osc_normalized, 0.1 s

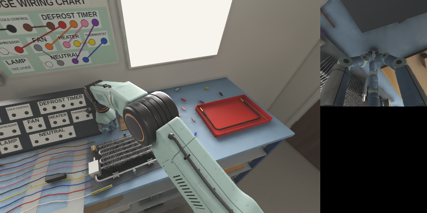R 571 292 32, 0 1 -100, 50 -86 0, 0, tips 0 -10 146, 7 5 146, -5 3 145. Base. Camera 54 185 633, 69 -22 -69, -30 -95 0

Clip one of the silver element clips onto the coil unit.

[0.000, 0.000, 0.006, 0.000, 0.000, 0.000, 1.00, 0.000, 0.000, 0.000, 0.000, 0.000, 0.000, 0.000, 0.000, 0.000, 0.000, 0.000, 0.000]
